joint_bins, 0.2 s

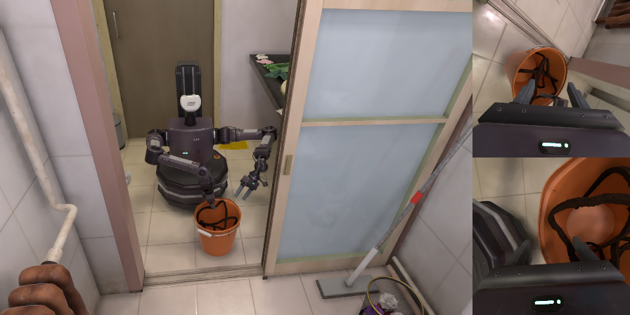R joints 103 0 -105 81 -66 30 -97, 413 119 263, -25 21 -95, 97 7 -24, 87. L joints 127 72 -118 101 -56 32 -22, 540 268 403, 31 -58 -75, 34 -67 66, 66. Torso joints 30. Camera 1818 22 1556, -82 13 -56, 13 99 4

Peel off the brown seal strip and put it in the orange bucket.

129 130 124 139 132 118 120 201 126 121 127 122 127 136 118 153 128
